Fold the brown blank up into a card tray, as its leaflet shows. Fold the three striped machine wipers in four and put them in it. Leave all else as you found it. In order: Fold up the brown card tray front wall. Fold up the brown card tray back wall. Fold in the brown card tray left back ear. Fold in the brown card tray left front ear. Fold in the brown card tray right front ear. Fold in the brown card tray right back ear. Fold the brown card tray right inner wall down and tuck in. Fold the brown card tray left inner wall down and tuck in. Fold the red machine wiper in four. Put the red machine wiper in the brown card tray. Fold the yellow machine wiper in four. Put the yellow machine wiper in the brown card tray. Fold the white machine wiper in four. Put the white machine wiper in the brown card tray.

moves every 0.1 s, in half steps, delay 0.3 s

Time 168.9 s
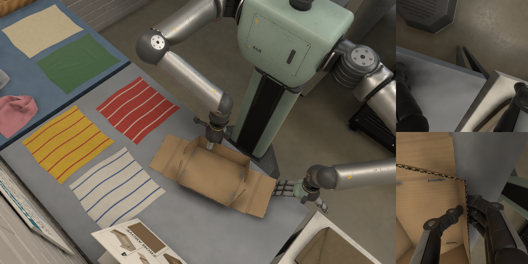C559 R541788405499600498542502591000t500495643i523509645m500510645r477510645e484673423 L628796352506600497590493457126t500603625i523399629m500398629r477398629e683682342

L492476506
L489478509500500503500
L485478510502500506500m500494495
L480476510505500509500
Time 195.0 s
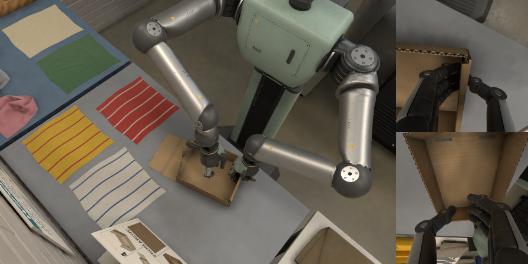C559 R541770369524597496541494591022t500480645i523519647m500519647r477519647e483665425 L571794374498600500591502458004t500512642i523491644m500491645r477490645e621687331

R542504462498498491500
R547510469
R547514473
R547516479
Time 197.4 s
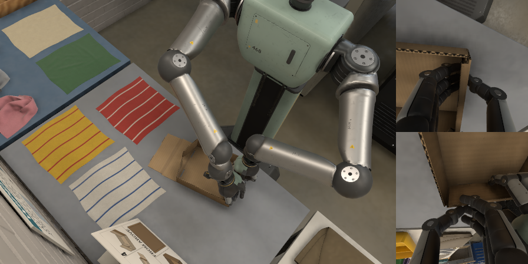C559 R561780349537593496538489592000t500497641i523504644m500509645r477503644e501680411 L571794374498600500591502458004t500512642i523491644m500491645r477490645e621687331

Rm500497499
Rt500497503i500503502m500498500r500502501
R495504509t500491505i500509504m500503502r500507503 L500504503t500489495i500505498m500505498r500505498
R489486509t500466511i500525507m500526506r500530507 L500488503t500499500i500501500m500501500r500501500
R483472508t500444508i500554506m500554503r500557504 L500472503t500501500i500499500m500499500r500499500
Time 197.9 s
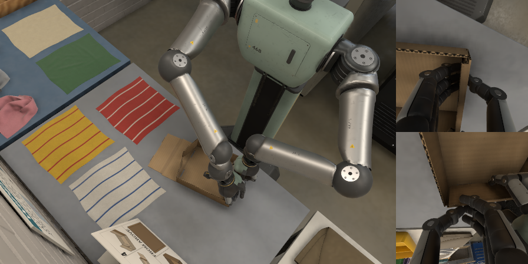C559 R561780349536593496538489592000t500496641i523504644m500510646r477506645e502680411 L571794374498600500591502458004t500512642i523491644m500491645r477490645e621687331

R482464509498502501500t500441503i500558500m500556499r500557499 L500458503
R483470514500506503500t500445492i500538497m500536496r500542494 L501452504t500500499i500499500m500500499r500500499
R481482518502512506500t500469492i500524494m500531490r500521494 L501444502t500501500i500499500m500500499
R479492522505518509500t500483494i500512496m500524491 L500442500t500505500i500495500m500496499r500498499
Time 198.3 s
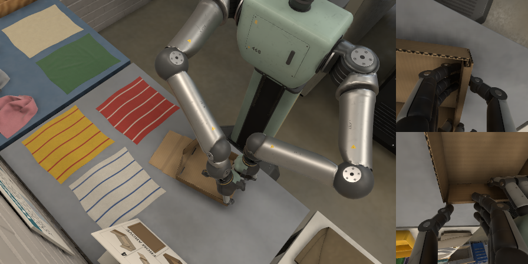C559 R558777350536593497538488592062t500463652i523539653m500543653r477543653e500678412 L571790374498600501591502458007t500514642i523490644m500489645r477488646e621685331

R474494525506520511500t500495498m500522491 L498444501t500512502i500488501m500487500r500492499
R469498535506520511500i500507498m500515493e480486513 L496456498498504501500t500515503i500485502m500483501r500490499
R462500540505520513500i500508497m500508495 L494470499498514501500i500488502m500484500r500492498e499472498
R460504544505522513500i500511496m500495502 L494482499498522501500i500492501m500493500r500497498
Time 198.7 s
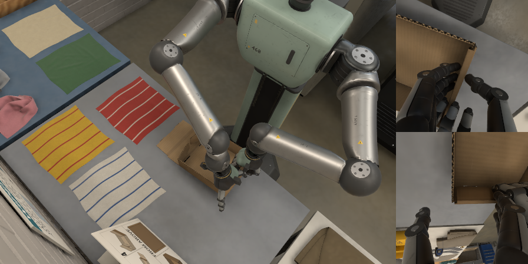C559 R555772352532595494549489586126t500425645i523569648m500577646r477573647e495674415 L571779375498600501591502458014t500516642i523487644m500484645r477479647e622679330

R462502545505522513500i500514495m500489505 L494488502498524501500m500500501
R459498545505524513500i500515494m500489506 L494492505498524501500r500502499
R454496546505526513500t500501500i500515494m500490505 L495494509500524500500r500503500
R447498549507526512500i500515493m500488505 L497496512500526500500r500507501
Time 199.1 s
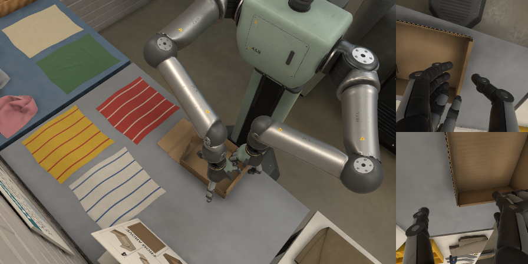C559 R546772359522597494564490576126t500424645i523567649m500584642r477574647e491671418 L571774376498600501584502446042t500528645i523473646m500469646r477468645e621674330

R441500551508524514500m500485506 L500496513500528500500r500511501
R437500552508524517500m500482507 L503498513500528500500r500516500
R433500555508524517500m500478509e474484525 L505498513500528500500r500523499
R445498550506524511500i500495503m500493503e475486527 L499496518501530502500r500511499
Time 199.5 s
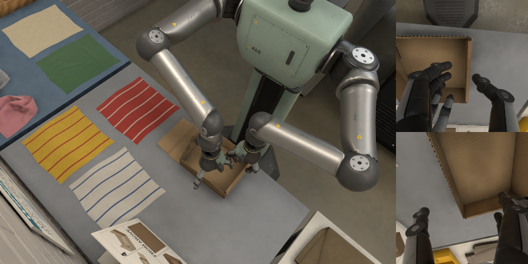C559 R537770367513599495579493560126t500425645i523577646m500585641r477574647e485670422 L568773378498600501571502430040t500529645i523472646m500472647r477457646e618673330

R444500549506526511500i500492504m500503499 L498498520500532500500r500501500
R444502552503528508500i500492504m500507498 L496500518500530500500
R443500554502530503500i500495502 L494498518500530500500r500497500
R443502557500530500500 L495498519500530500500r500498500
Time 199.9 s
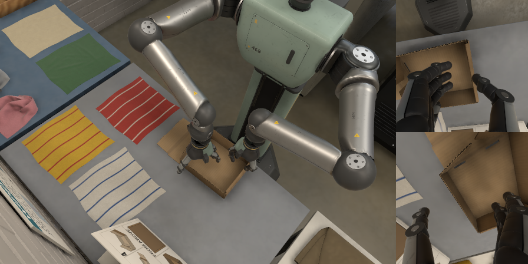C559 R524771378503600499590498543125t500425645i523581644m500567649r477574647e480667428 L569773381499600501554502416040t500529645i523472646m500472647r477476646e615672331

R443504560500532500500 L496498518498530501500
R443506560500532500500 L497500515497530500500e475488510
R444508559500530500500e468500566 L497500515497530500500e466470511
R443508560500530500500 L495498514497530500500e469470512
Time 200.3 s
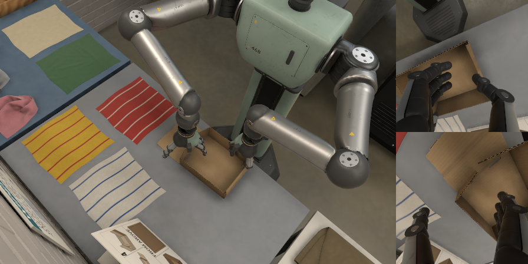C559 R511771389500600499598500522126t500425645i523575646m500574647r477574647e471667439 L568772385499600502533502406040t500529645i523472646m500472647r477473646e612672332

R443506557500530500500 L497498512497528500500e476486511
R446512557503528500500 L500504513497528500500e479496509
R445508553501528502500 L498500514497528500500e481496508
R447506546500526500500 L497498512497526500500
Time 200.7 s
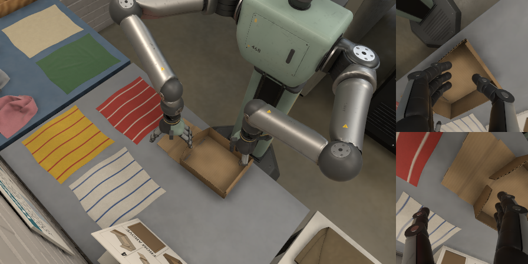C559 R499773402500600499600500498126t500425645i523574646m500574647r477574647e463667455 L566772388499600500511500401040t500529645i523472646m500472647r477472646e605667334

R450512547500524500500 L500504513497524500500
R451510541500522500500 L497500512498524501500
R453514537500516500500 L499500511498524501500
R456518532500514500500 L499500511497522500500
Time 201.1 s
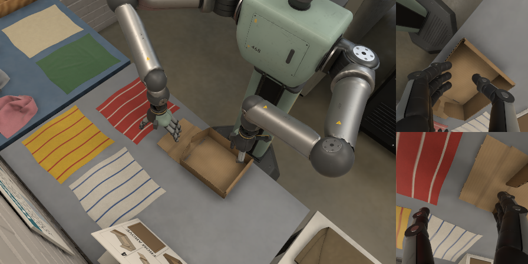C559 R487775413500600500598500478126t500425645i523574646m500574647r477574647e458669470 L566773390499600498491498400040t500529645i523472646m500472647r477472646e600667336

R458518528501512502500 L500502510497520500500
R460518526501510502500 L499502508497520500500
R463520524500510500500 L501502507498520501500
R466520521500510500500 L501500507498518501500
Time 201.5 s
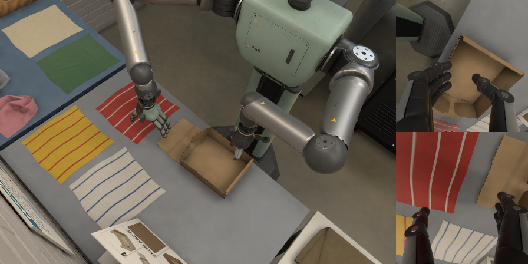C559 R476779421501600500594499466126t500425645i523574646m500574647r477574647e456671481 L565773393499600496474496404040t500529645i523472646m500472647r477472646e597667338

R471516518498508501500 L502500509500514500500
R479510512498506501500 L502500506500510500500
R491504507 L502500503
hold
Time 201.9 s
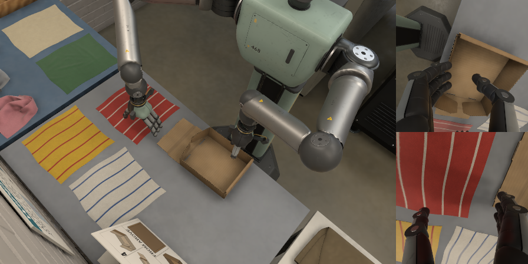C559 R468783425501600500592499460126t500425645i523574646m500574647r477574647e456674487 L564774394498600496462495408040t500529645i523472646m500472647r477472646e594667339

hold
hold
hold
hold
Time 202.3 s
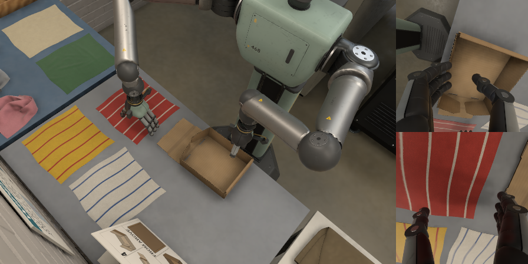C559 R465785427500600499590499457126t500425645i523574646m500574647r477574647e456674490 L564774395497600496458495409040t500529645i523472646m500472647r477472646e594667340

R506496498 L504500499
hold
hold
R502498499
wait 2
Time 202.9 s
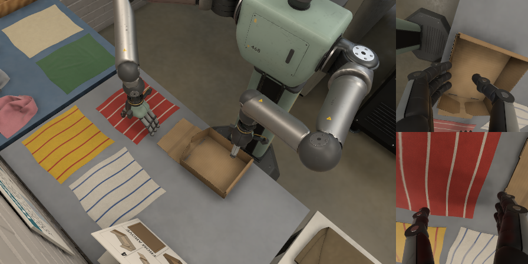C559 R466784427500600499590499457126t500425645i523574646m500574647r477574647e456674489 L564774394498600496458495409040t500529645i523472646m500472647r477472646e594667340

Rt500496498i500503498m500504498r500504498
Rt500487492i500513493m500514493r500513493
Rt500478485i500522487m500523486r500522487
Rt500476482i500524484m500524484r500524484
Rt500482485m500517487r500518487
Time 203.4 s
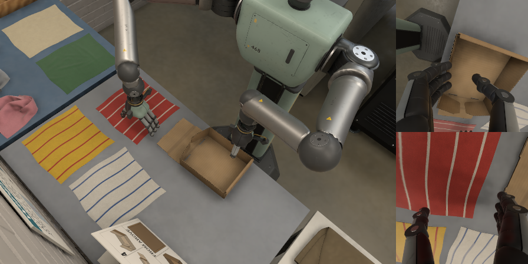C559 R465784427500600499590499457126t500424645i523575646m500574647r477574646e456674489 L564774394498600496458495409040t500529645i523472646m500472647r477472646e594667340

Ri500509493
Rr500504497
hold
R504498502
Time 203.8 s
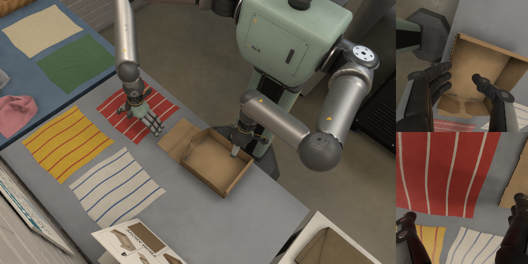C559 R466784427500600499590499457126t500403630i523598632m500598632r477598632e456674489 L564774394497600496458495409040t500529645i523472646m500472647r477472646e594667340

R505500506501502502500 L509498505498504501500
R507502512501504502500 L515498509498508501500
R511504517501506502500 L520500512500510500500
R512506521501508502500 L522500516500510500500
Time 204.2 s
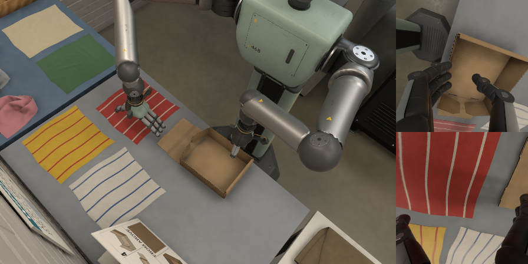C559 R466784427500600499590499457126t500398625i523602629m500601629r477602629e456674489 L564774394497600496458495409040t500529645i523472646m500472647r477472646e594667340

R514508525501508502500 L522500516498512501500
R515510529501508502500e500500513 L522502516498514501500
R515510529502508503500 L521504514499516498500
R515508529501510504500 L517504509499516498500
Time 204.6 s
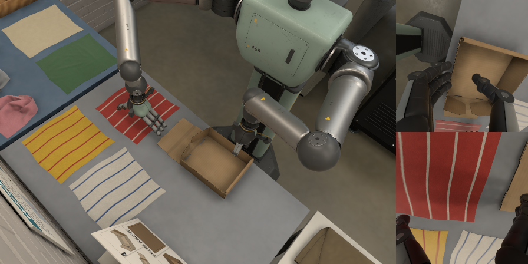C559 R467786430499600500589501454126t500398625i523602629m500601629r477602629e456675491 L568774397497600495452494412040t500529645i523472646m500472647r477472646e593668340

R516510530501510502500 L512504506498514501500e494496505
R516510530501508502500 L507508505498510501500e496502501
R516510530502508503500 L504516502e500514500
R514510527502510503500 L502528499500502500500
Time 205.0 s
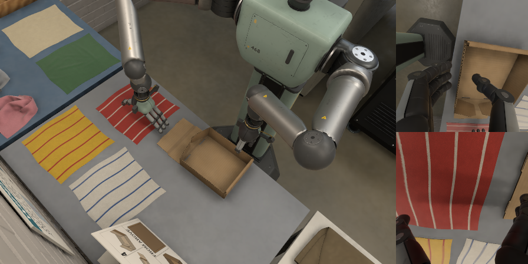C559 R470788436497600501585503448126t500398625i523602629m500601629r477602629e456676495 L571775400497600495442494419040t500529645i523472646m500472647r477472646e591669341

R514510527501508502500 L503536498
R512504521500506503500 L500532497
R512506521501506502500 L502532499
R511504517501506502500 L502528499
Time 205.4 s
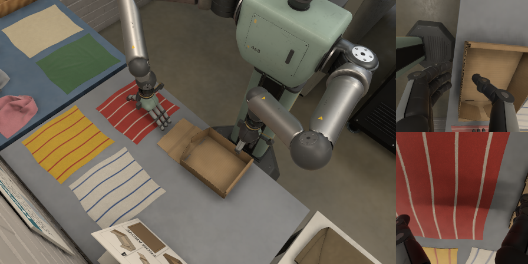C559 R473791443496600503581505442126t500398625i523602629m500601629r477602629e457678498 L572779400496600494438493422040t500529645i523472646m500472647r477472646e590672342

L502516499
R504500502
hold
hold
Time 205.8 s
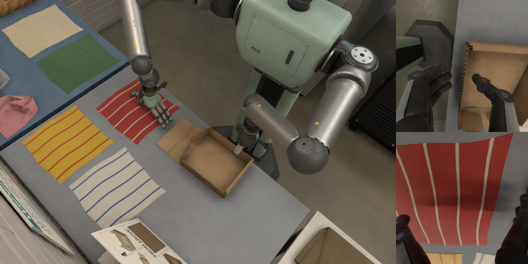C559 R474792447495600504579506439126t500398625i523602629m500601629r477602629e457679501 L572785400496600494438493422040t500529645i523472646m500472647r477472646e590678342

L502500499t500499500i500501500m500502499r500501500
L500500497t500495500i500504500m500506499r500504500
Lm500506500
Lt500495500i500504500r500504500
Lt500495500i500504500m500504500r500504500
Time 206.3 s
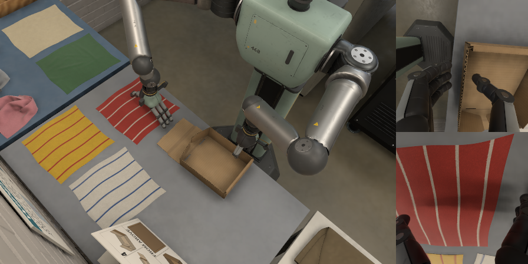C559 R475793447494600504578507438126t500398625i523602629m500601629r477602629e457679501 L572786399496600494438493422040t500529645i523472646m500472647r477472646e591678341

Lt500495500i500504500m500505500r500504500
Lt500495500i500504500m500505500r500504500
Lt500495500i500504500m500505500r500504500
Lt500495500i500504500m500505500r500504500
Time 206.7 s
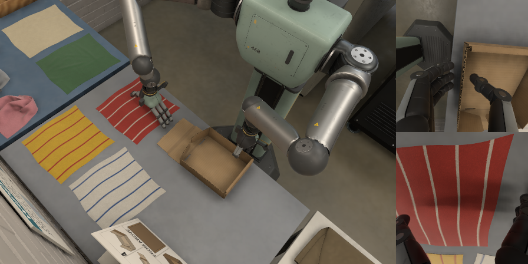C559 R475793447495600504578507438126t500398625i523602629m500601629r477602629e457679501 L571787399496600494438493422029t500524645i523477646m500478647r477477646e591678341

Lt500495500i500504500m500505500r500504500
Lt500495500i500504500m500505500r500504500
Lt500495500i500504500m500505500r500504500
Lt500495500i500504500m500505500r500504500
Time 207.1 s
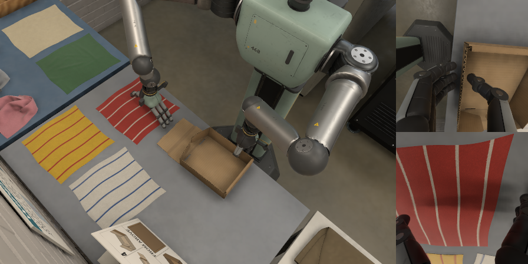C559 R475793447495600504578507438126t500398625i523602629m500601629r477602629e457679501 L571786399496600494438493422017t500518645i523481646m500483647r477482646e591678341

Lt500495500i500504500m500505500r500504500
Lt500495500i500504500m500505500r500504500
Lt500495500i500504500m500505500r500504500
Lt500501500i500504500m500501500r500504500
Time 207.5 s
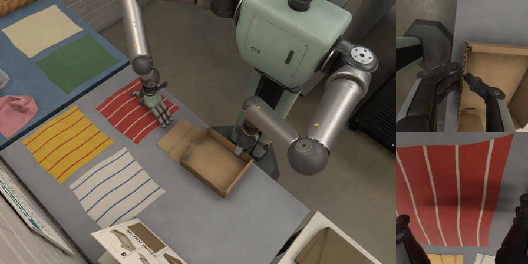C559 R475793447495600504578507438126t500398625i523602629m500601629r477602629e457679501 L571786399496600494438493422006t500513645i523486646m500489647r477486646e591678341

Li500504500r500504500
Lt500501499i500504500r500504500
Li500504500r500504500
Lt500493497i500501499m500504498r500501499
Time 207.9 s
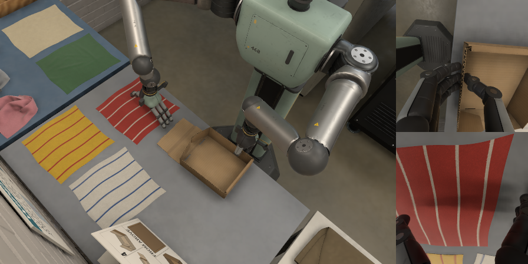C559 R475793447495600504578507438126t500398625i523602629m500601629r477602629e457679501 L571786399496600494438493422000t500510645i523490646m500492648r477490646e591678341

Lt500484493i500505497m500509496r500505497
Lt500475487i500510495m500513494r500510495
L503498500t500475486i500512494m500514493r500512494
R503500500 L499492498502500499500
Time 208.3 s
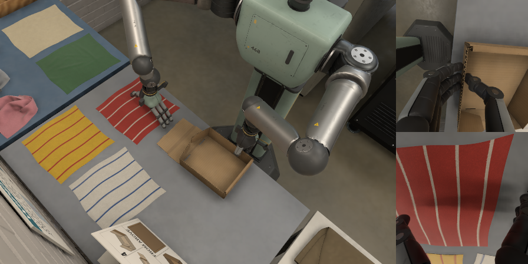C559 R475793447495600504578507438126t500398625i523602629m500601629r477602629e457679501 L571786399496600494438493422000t500511645i523493646m500493647r477493646e591678341

R503502500 L495488494505500496500t500478487m500515493
R501504502 L493484488508500494500
R503506500 L492480483509500493500
R503508500 L487476480511500494500
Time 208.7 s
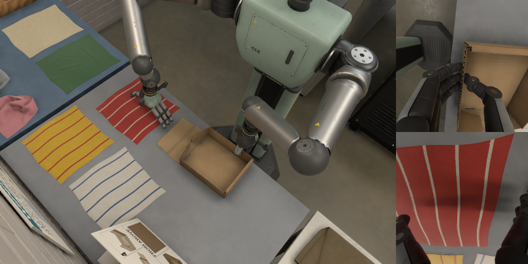C559 R475793447495600504578507438126t500398625i523602629m500601629r477602629e457679501 L571786399497600495438494422000t500508644i523493646m500493646r477493646e591678341

R503508500 L486476478512500493500
R503508500 L484476477513500490500
R503508500 L483476478511500491500e517474492
R501506502 L483478478509498493500
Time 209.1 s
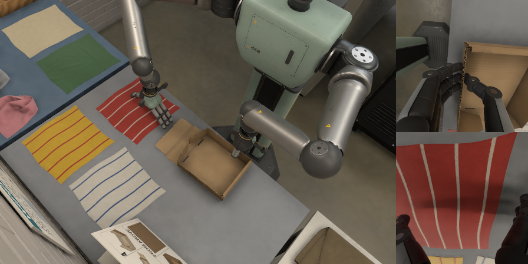C559 R475795447495600504578507438126t500398625i523602629m500601629r477602629e457680500 L568781395502600503438503422000t500508644i523493646m500493646r477493646e597674338

R502506499 L486482478508500494500
R503506500 L488486481508500494500
R503502500 L490488485
L497492492503500498500
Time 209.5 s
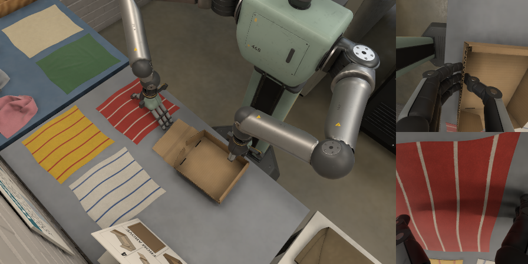C559 R475797447495600504578507438126t500398625i523602629m500601629r477602629e457679499 L564777390508599511439514422000t500508644i523494646m500493646r477493646e601669336

hold
hold
L503500500
hold
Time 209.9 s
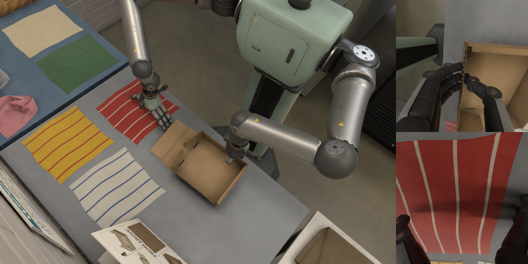C559 R475798447494600504578507438126t500398625i523602629m500601629r477602629e457680499 L562775388511598515439519423000t500508644i523493646m500493646r477493646e603667335

R508498497
R514498492
R519496488
R520496487
R519496488
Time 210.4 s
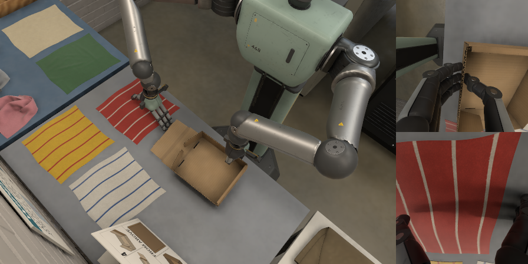C559 R475798447494600504578507438126t500398625i523602629m500601629r477602629e457680498 L562775388511598515439518423000t500508644i523494646m500493646r477493646e603667335

R515496490
hold
R504498499
hold
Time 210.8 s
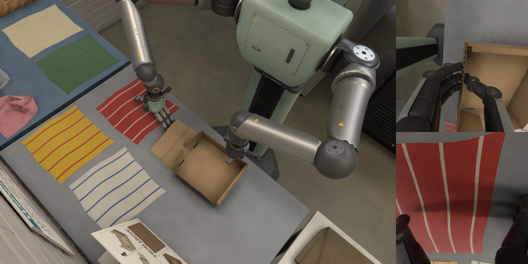C559 R479797444494600504578507438126t500398625i523602629m500601629r477602629e457681495 L562775388511598515439518423000t500508644i523494646m500493646r477493646e603667335

hold
L504504502497500502500
L505510503495500504500
L508514507494500505500
L508518507492500506500
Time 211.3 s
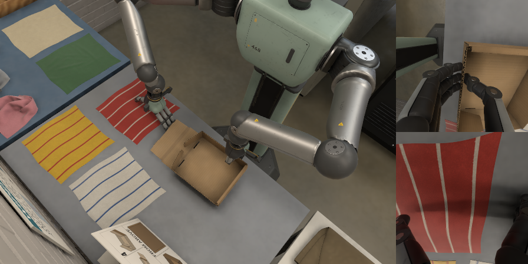C559 R479797444494600504578507438126t500398625i523602629m500601629r477602629e457681494 L562775388511598514439518423000t500508644i523494646m500493646r477493646e603667335

L508520507491500507500
L509520508489500509500
L509520508489500509500
L508520507491500507500
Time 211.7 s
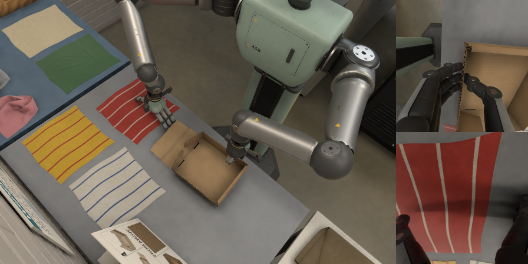C559 R479797444494600504578507438126t500398625i523602629m500601630r477602629e457681494 L563779389508599509439512422000t500508644i523494646m500493646r477493646e601670336

L507518505491500507500
Rm500502499 L507516505491500507500
Rm500503498 L507510505492500506500
L504506505495500504500
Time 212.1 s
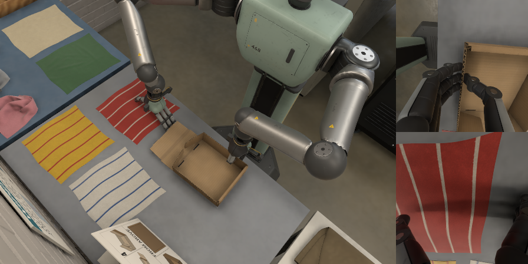C559 R479797444494600504578507438126t500398625i523602629m500601630r477602629e457681494 L564783390502600503438504421000t500508644i523493646m500493646r477493646e599673337

L502504503
L503502500498500501500
hold
Rm500501498
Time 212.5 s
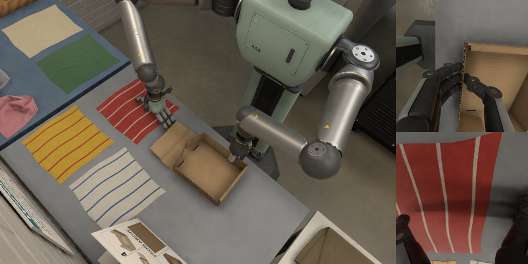C559 R479797444494600504578507438126t500398625i523602629m500602629r477602629e457681494 L565786391498600497438497422000t500508644i523493646m500493646r477493645e597675338

hold
L503502500
Rm500503497 L503506500
Rm500503498 L503508500
L503510500
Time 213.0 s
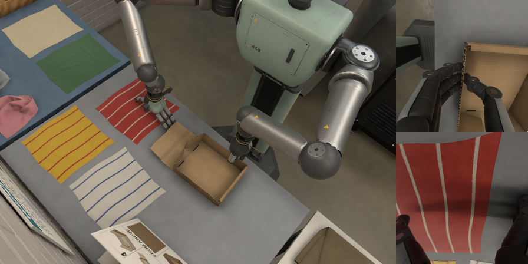C559 R479797444494600504578507438126t500398625i523602629m500601630r477602629e457681494 L565786391498600497438496422000t500508644i523493646m500493646r477493645e597676338

Rm500504497 L503510500
hold
L502508499
R503498498 Lt500479488m500516492r500512494
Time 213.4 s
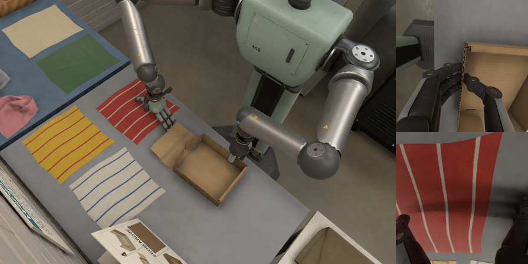C559 R479797444494600504578507438126t500398625i523602629m500601630r477602629e457681494 L565787391498600497438496422000t500508644i523493645m500494646r477493645e597676338

Rm500503497
hold
hold
R503490498
